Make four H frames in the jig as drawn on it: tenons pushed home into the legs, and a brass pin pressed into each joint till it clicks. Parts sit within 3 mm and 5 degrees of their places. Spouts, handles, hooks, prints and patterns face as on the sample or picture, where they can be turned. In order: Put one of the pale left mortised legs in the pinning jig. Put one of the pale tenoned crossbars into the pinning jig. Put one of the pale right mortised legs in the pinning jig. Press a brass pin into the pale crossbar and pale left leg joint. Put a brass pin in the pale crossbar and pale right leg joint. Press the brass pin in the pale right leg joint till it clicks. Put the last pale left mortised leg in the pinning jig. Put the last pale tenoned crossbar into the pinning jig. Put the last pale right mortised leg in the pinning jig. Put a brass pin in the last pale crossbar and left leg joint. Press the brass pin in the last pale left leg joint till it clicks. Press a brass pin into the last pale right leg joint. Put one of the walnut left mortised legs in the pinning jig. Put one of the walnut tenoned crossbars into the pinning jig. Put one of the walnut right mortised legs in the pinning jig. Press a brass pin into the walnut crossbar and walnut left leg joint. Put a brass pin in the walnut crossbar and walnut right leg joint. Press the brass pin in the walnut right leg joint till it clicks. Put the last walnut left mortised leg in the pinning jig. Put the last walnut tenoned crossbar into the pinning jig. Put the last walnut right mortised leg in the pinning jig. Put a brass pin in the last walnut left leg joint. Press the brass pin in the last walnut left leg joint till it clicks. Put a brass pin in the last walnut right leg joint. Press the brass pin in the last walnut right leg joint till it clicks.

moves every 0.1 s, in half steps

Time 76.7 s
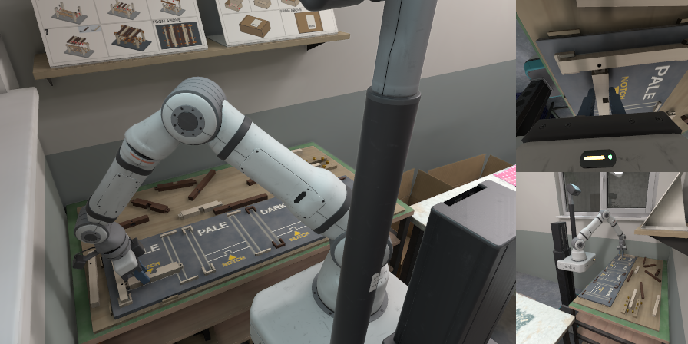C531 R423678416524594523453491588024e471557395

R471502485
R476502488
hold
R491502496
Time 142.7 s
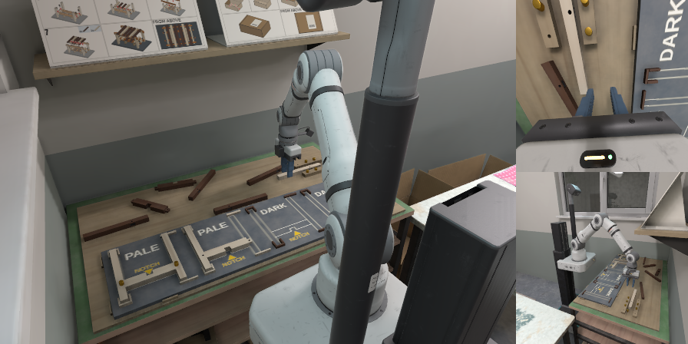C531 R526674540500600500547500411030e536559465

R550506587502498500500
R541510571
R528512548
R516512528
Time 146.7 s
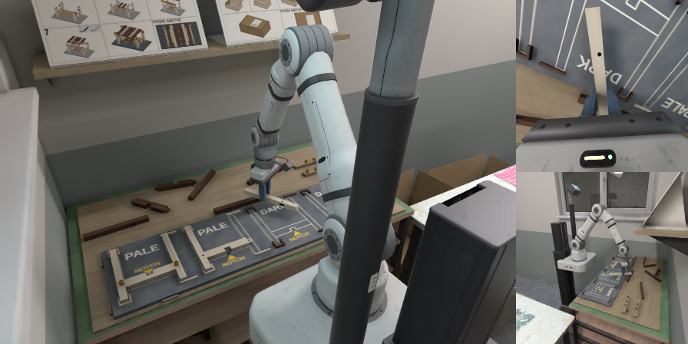C531 R502674496500600501445501416016e524542443

R460498425500540500500
R459500427500540500500
R459502427498540501500
R459502427498538501500
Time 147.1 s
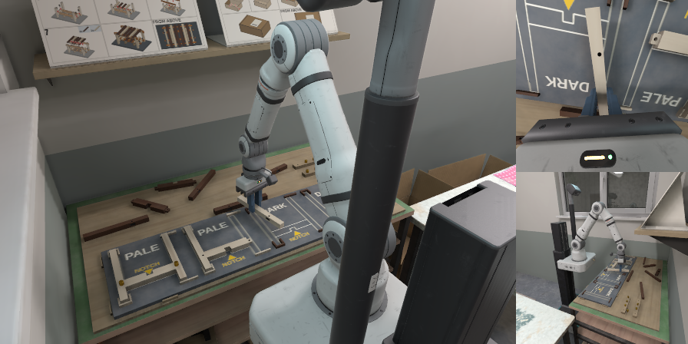C531 R494674481500600501424501435016e519539436

R464504434500534500500
R472508444500530500500
R480512464500520500500
R488512479498512500500
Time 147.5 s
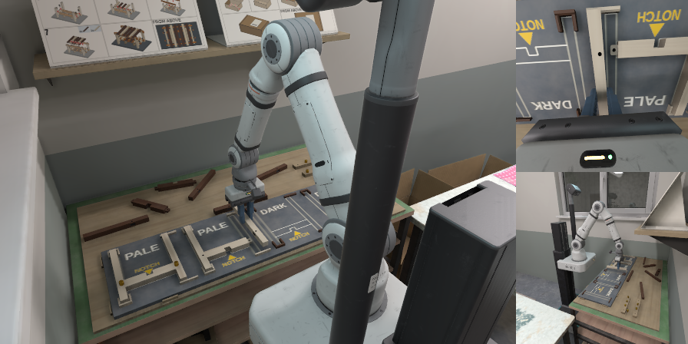C531 R488676469500600501412500452016e515537431

R494508492
R499504498
hold
hold
hold
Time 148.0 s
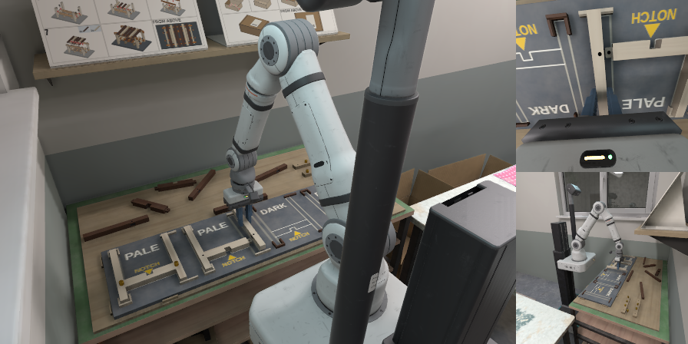C531 R487677468500600500411500454016e514538432

R500504500498500500500
R500510500496500499500
R500516500496500499500
R500516500
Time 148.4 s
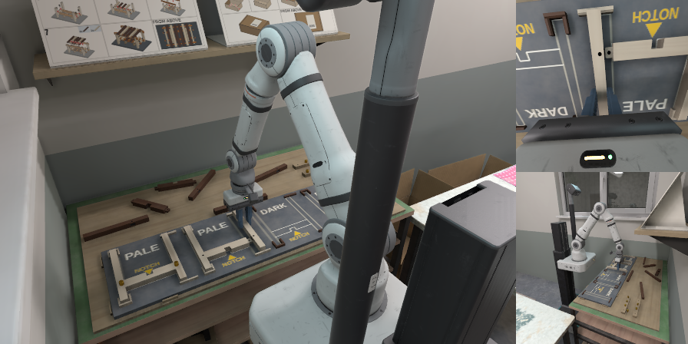C531 R487680468501600498411500454016e513539433

R500512500
R499508498
R493504496
R487502493
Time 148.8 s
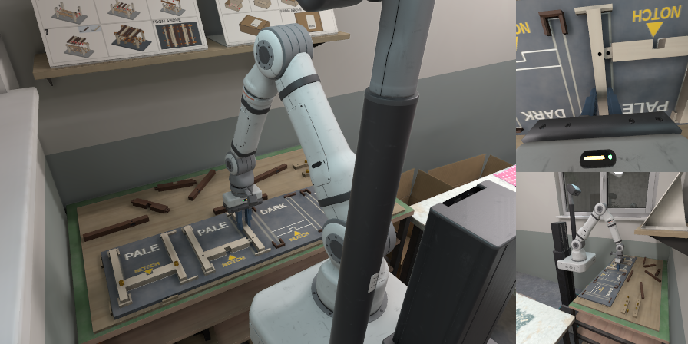C531 R486681468501600498411500454016e512541434

R482502490500502500500
R480502489500506500500
R476502488500510502500
R478502489500510502500
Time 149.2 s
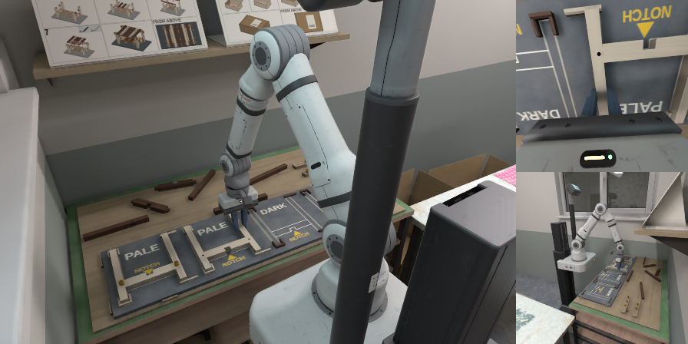C531 R483681467501600498411501454016e510541433

R482502490500510502500
R486502491
R495502495498504501500
R504502499497500503510
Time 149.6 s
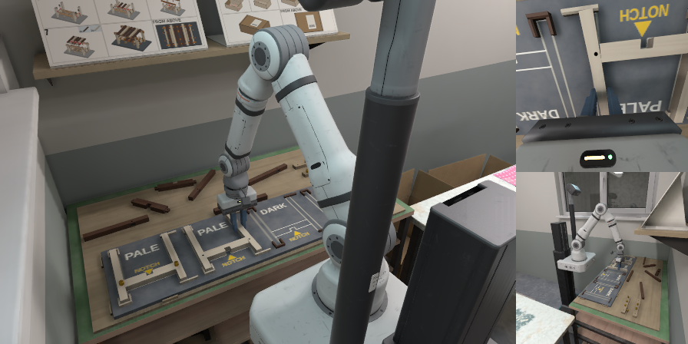C531 R483681466502600499411501455018e509541433

R504502499500500502509
R502502500500502502500
R500500500
hold
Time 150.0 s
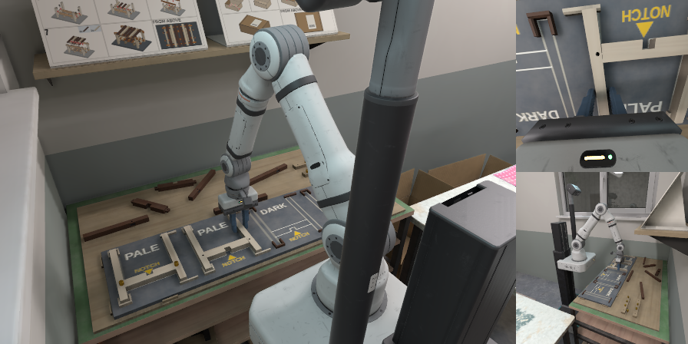C531 R483681467501600498411500455027e510541434

hold
hold
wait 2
R500484500
R501470502
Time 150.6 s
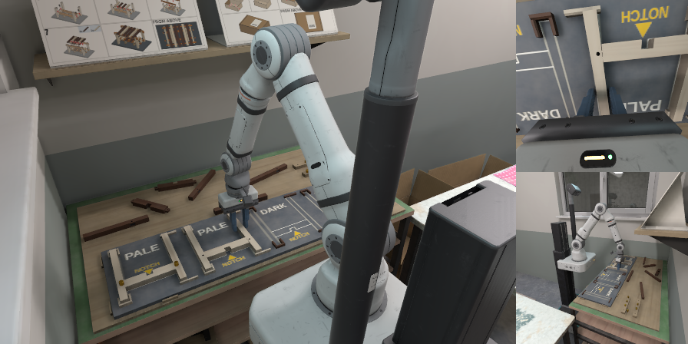C531 R483679467501600498411500455027e511540433

R513462515
R527466535500500500491
R544478559
R556490577
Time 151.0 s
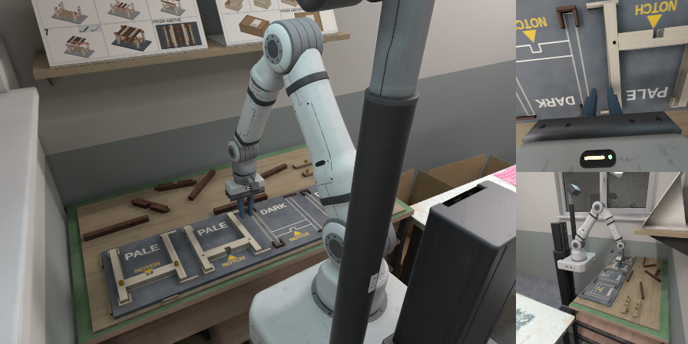C531 R490673475500600498411500455018e516538432

R564500587
R565502591502498500500
R568500590
R568498590
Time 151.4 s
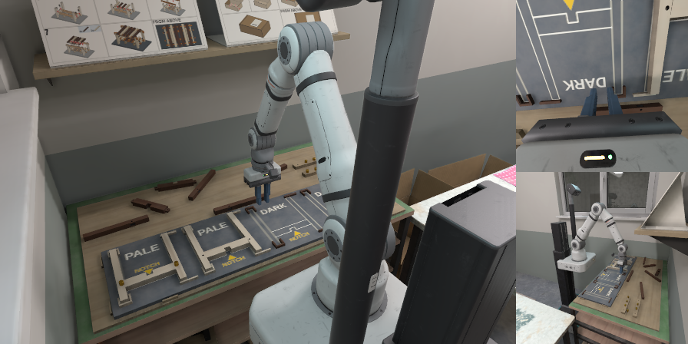C531 R503673493500600499411499454018e524541441

R566500589
R566500589
R566500589502500500500
R566500589
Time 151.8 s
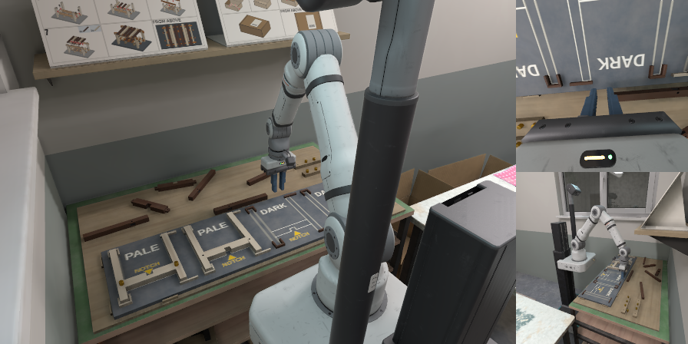C531 R517673511500600499411499454018e531546451

R566500589
R566500589502500499500
R566500589
R566500589
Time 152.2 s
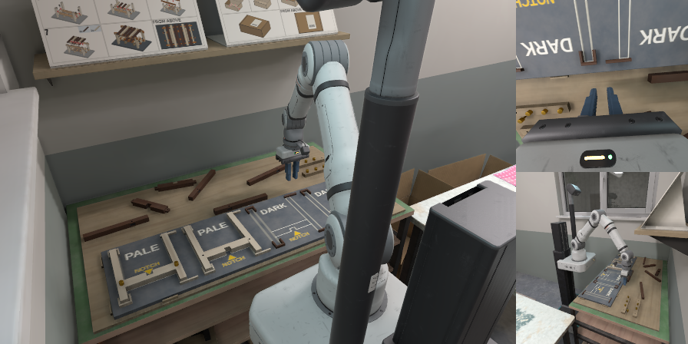C531 R530673530500600500411500454018e538553460

R566500589502500500500
R564502587
R558506579
R548510567
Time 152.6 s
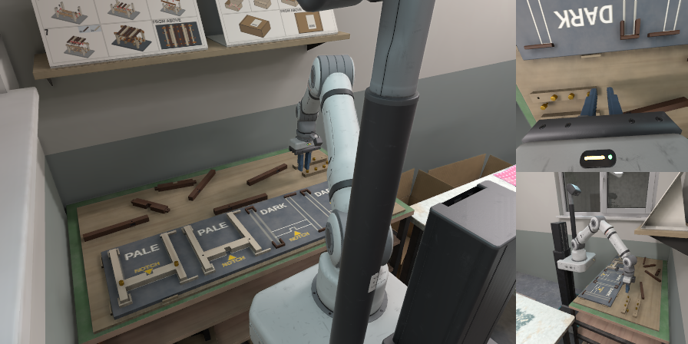C531 R543674546500600500411500454018e544563468

R533512545
R519510525
R508506510
R503504505502500500500
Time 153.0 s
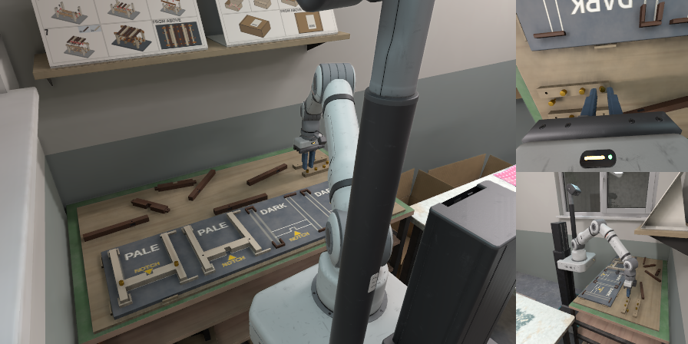C531 R546676551500600500411500454018e547569472

hold
hold
hold
hold
R500508500
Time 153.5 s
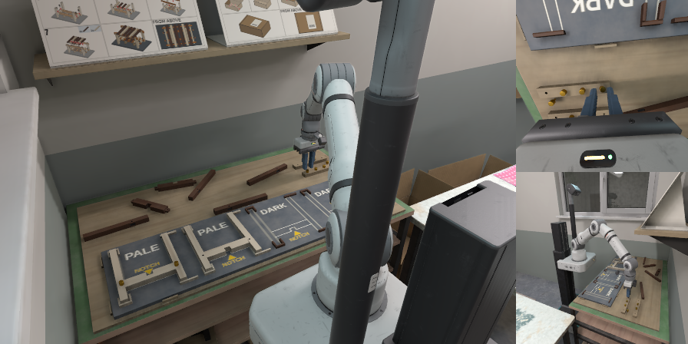C531 R546676552500600501411500454018e547569472

R498516500
R498522500
R500518500500500500482
R500512500
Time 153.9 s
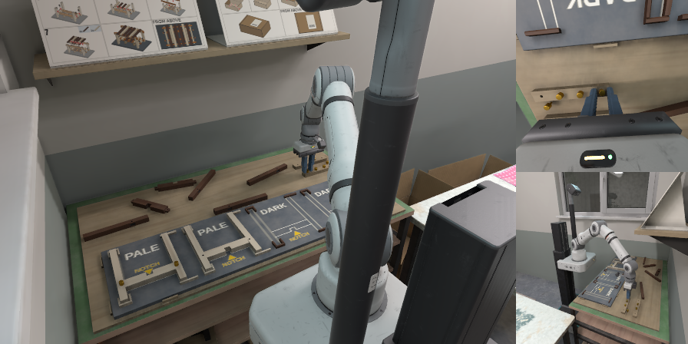C531 R546680552500600501411500454014e547571473

R500508500
hold
hold
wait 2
R499482498
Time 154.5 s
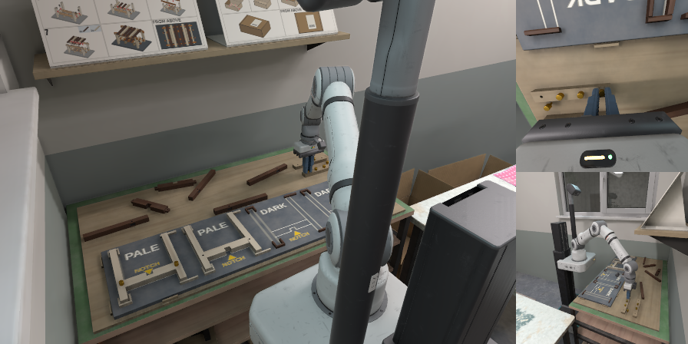C531 R546680552500600501411501454010e547572474

R495460495
R486438480
R472436463
R455456438
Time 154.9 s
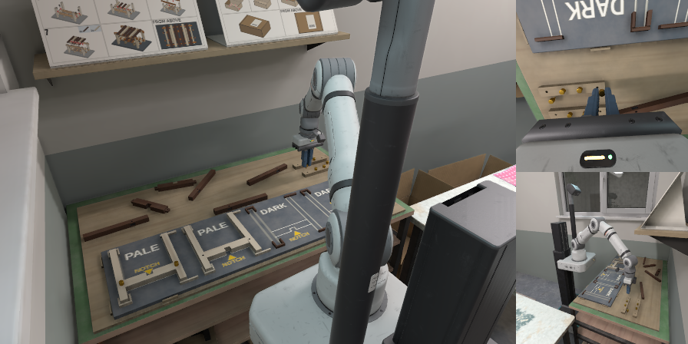C531 R544671548500600501411500454010e546564469

R441478419
R433494408
R431498408
R431500406
